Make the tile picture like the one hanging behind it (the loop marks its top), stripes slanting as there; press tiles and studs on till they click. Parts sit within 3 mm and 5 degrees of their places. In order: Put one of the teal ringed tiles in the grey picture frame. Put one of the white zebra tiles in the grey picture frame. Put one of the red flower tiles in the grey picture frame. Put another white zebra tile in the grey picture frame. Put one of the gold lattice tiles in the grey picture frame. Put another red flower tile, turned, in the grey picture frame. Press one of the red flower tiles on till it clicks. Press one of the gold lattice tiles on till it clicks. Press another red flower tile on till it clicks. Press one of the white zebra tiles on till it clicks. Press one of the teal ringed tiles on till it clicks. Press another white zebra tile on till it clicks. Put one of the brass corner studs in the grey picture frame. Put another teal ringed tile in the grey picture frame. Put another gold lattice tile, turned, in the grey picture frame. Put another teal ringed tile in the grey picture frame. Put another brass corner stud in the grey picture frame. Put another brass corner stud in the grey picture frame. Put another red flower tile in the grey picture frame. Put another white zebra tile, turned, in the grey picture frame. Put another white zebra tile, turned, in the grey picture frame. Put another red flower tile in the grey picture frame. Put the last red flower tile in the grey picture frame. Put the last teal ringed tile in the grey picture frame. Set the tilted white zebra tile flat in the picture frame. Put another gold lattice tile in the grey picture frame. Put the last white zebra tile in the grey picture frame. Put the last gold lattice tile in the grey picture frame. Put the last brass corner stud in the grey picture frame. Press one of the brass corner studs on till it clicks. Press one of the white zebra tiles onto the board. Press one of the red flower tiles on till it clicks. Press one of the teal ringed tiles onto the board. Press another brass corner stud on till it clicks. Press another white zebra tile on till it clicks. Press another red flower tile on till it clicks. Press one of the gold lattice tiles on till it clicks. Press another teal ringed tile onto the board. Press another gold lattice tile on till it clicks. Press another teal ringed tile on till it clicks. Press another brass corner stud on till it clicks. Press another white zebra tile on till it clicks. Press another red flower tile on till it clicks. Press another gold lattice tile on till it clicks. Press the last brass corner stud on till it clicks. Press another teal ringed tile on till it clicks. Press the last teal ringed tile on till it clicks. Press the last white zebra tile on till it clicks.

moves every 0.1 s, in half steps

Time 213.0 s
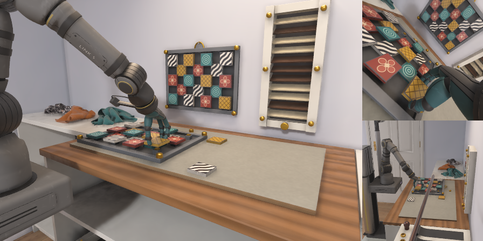C512 R481553424500600501555499584052t513508605i518571606m504572605e410459377

R502538499
hold
R500514500
hold
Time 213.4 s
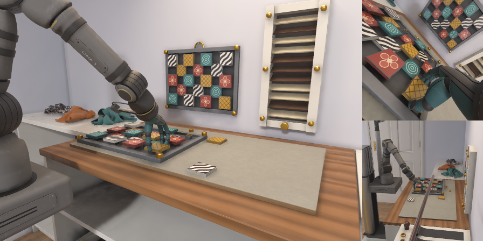C512 R481557424500600501555499584051t513507605i518571606m504572605e414460377

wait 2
Rt500511499i499493499m500497500
R501500502t500504500i500498500m500499500
Rt500499500i500501500m500501500
R501498502t500499500i500502500m500501500
R503490501t500498500i500502500m500502500
R502480499t500498500i500503500m500503500
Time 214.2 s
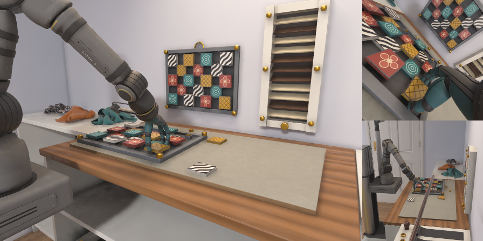C512 R481557424500600501555499584056t513505604i518573606m503573605e414460377

R510464493t500497500m500504500
R520456482
R548460456498502501500t500496500i500503500m500503500
R576474427498504501500i500503500
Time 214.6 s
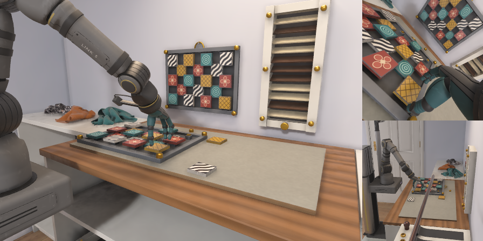C512 R484551421500600501555499584063t513501605i518576606m503577605e411459377

R599488405m500502500
R613498392500506500500
R616504390
R614510391499506498500
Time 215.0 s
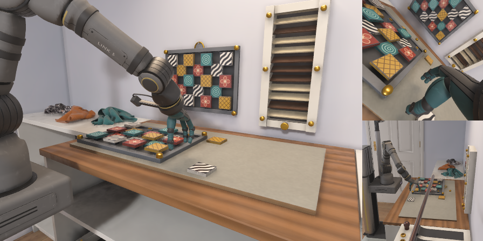C512 R500550406500600501557499582066t513500605i518578606m503579605e420462374

R597520406
R577526424499504498500
R549524453
R527516474
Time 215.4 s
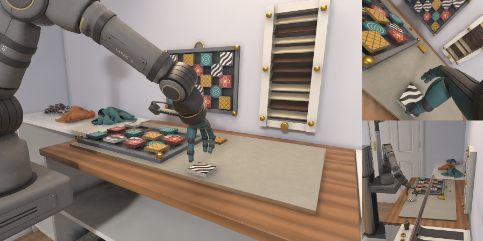C512 R512553395500600501558499581066t513500605i518578606m503579605e431467371

R511508490500502500500
hold
hold
hold
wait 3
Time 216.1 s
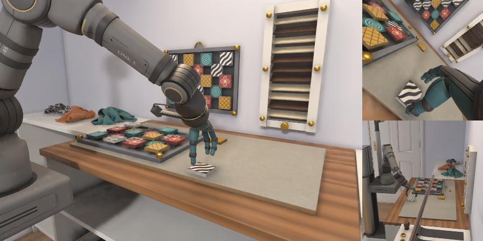C512 R512554394500600501559499581066t513500605i518578606m503579605e432468371

R499498503
hold
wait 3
R500518500
R502534499
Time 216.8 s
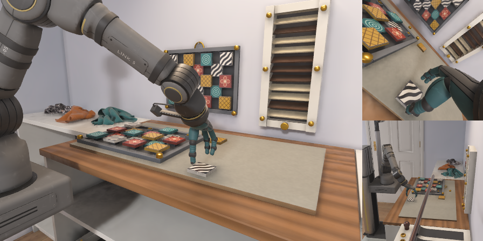C512 R512554395500600501559499581066t513500605i518578606m503579605e432468371

R502546499
R502546499t500503500i500498500m500497500
R501534502t500505500i500496500m500495500
Rm500495500
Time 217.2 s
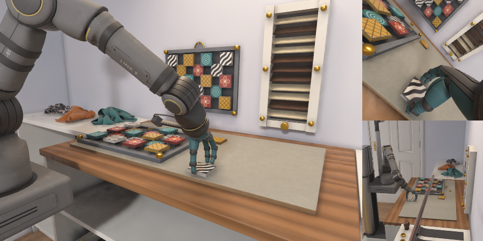C512 R512561394500600501559499581062t513502605i518576606m503576605e435470370

R501510502t500505500i500496500m500495500
R500504500t500505500i500496500m500495500
Rt500505500i500496500m500495500
Rt500501500i500496500m500499500
Rt500503500i500499500
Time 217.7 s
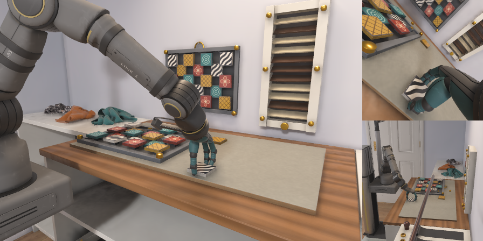C512 R512562394500600501559499581054t513505604i518571606m503572605e435470370

Rt500508500i500497500m500498500
Rt500514500i500493500m500496500
Rt500515499i499492499m500495499
Ri499491499m500494499
hold
Rt500515499
hold
R501496502
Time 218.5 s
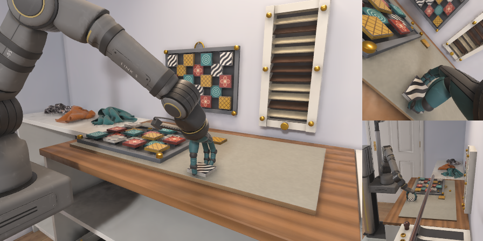C512 R512562394500600501559500581052t513507605i517571605m503571605e435470370

R501478502
R500454509
R498432534
R495426569500498500500
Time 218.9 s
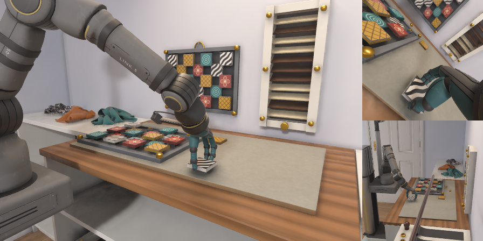C512 R512557395500600501559499581051t513507605i517571605m503571605e433469371

R491442604
R488464629500496500500
R488484643
R487496650500496500500
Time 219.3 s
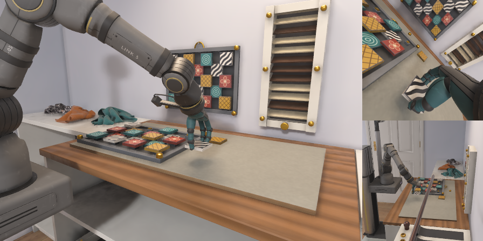C512 R511550411500600500558500582051t513507605i517571605m503571605e430467376

R486500653
R486502653502496499500
R486502653
R487500652502496499500
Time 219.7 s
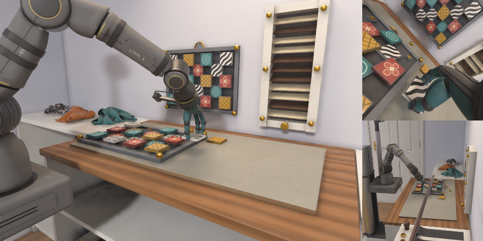C512 R509550434500600501556499583051t513507605i517571605m503571605e432469384

R487502652
R487502647500496500500
R488502629
R489500604
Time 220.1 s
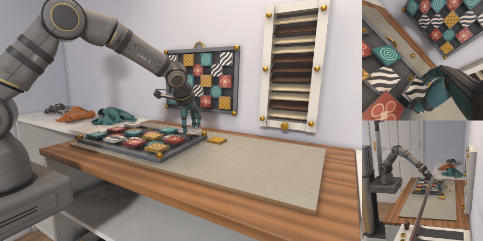C512 R507551455500600500555500584051t513507605i517571605m503571605e434473394

R492500568
hold
hold
R500498504
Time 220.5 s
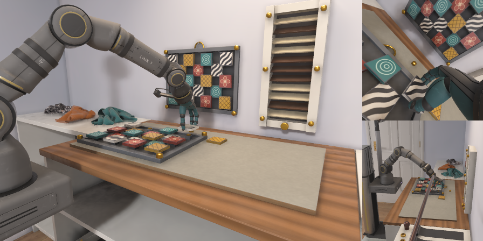C512 R506551464500600501555500584051t513507605i517571605m503571605e434476399

hold
hold
R502516499
R502532499
R501542497
